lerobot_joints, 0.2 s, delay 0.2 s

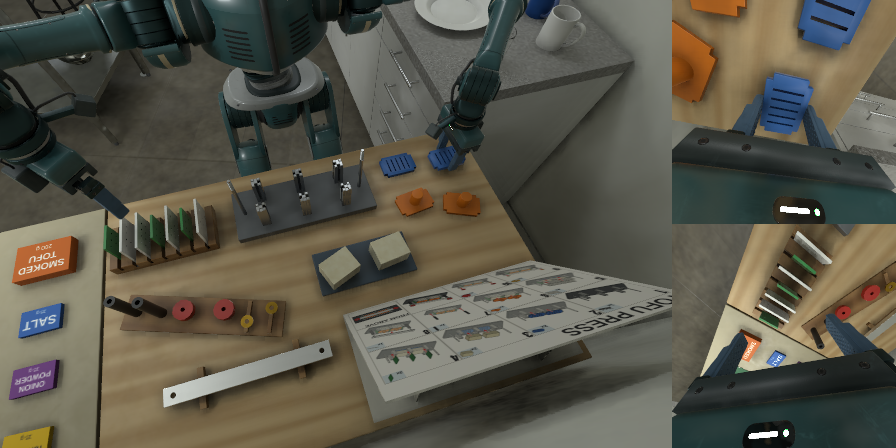R joints 116 68 -94 103 -76 108 -98, 410 -352 214, 0 0 -100, 70 71 0, 110. L joints 110 78 -119 118 -91 80 -50, 374 360 24, 0 1 -100, -100 -2 0, 55. Torso joints 394. Base. Camera 794 -44 669, -44 12 -89, 28 96 -1
{"right_j1.pos": 116.3, "right_j2.pos": 67.9, "right_j3.pos": -93.9, "right_j4.pos": 103.2, "right_j5.pos": -75.5, "right_j6.pos": 107.6, "right_j7.pos": -98.1, "right_grip.pos": 100, "left_j1.pos": 109.7, "left_j2.pos": 77.5, "left_j3.pos": -119.1, "left_j4.pos": 117.7, "left_j5.pos": -91.5, "left_j6.pos": 79.6, "left_j7.pos": -49.7, "left_grip.pos": 50, "t1.pos": 393.7, "forward.pos": 0.0, "left.pos": 0.0, "turn_left.pos": 0.0}

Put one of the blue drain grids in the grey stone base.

{"right_j1.pos": 116.4, "right_j2.pos": 67.8, "right_j3.pos": -93.8, "right_j4.pos": 103.0, "right_j5.pos": -75.4, "right_j6.pos": 107.8, "right_j7.pos": -98.2, "right_grip.pos": 100, "left_j1.pos": 118.6, "left_j2.pos": 68.9, "left_j3.pos": -113.5, "left_j4.pos": 120.3, "left_j5.pos": -80.2, "left_j6.pos": 88.4, "left_j7.pos": -39.9, "left_grip.pos": 41, "t1.pos": 391.8, "forward.pos": -0.1, "left.pos": 0.3, "turn_left.pos": 0.0}
